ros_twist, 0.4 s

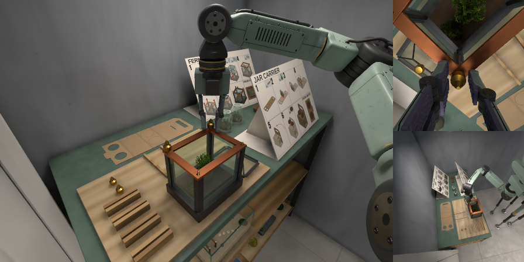R 651 -31 177, 0 0 -100, 66 75 0, 26. Base. Camera 312 295 444, 66 -53 -53, -63 -77 -1

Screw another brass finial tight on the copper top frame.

twist: {linear: {x: 0.003, y: 0.000, z: 0.000}, angular: {x: 0.00, y: 0.00, z: 0.39}}
gripper: {position: 0.000}
cmd_vel: {linear: {x: 0.000, y: 0.000}, angular: {z: 0.000}}
